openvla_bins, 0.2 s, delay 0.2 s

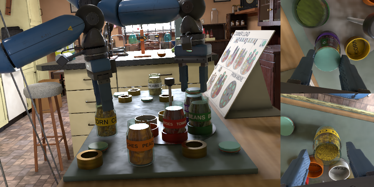R -98 26 813, 14 96 23, -34 -17 93, 69. L 155 -18 862, 6 98 20, -86 -5 51, 47. Base. Camera 290, -7 -98 -20

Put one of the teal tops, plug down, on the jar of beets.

128 129 128 128 128 128 109 127 128 128 128 128 128 176 128 128 128
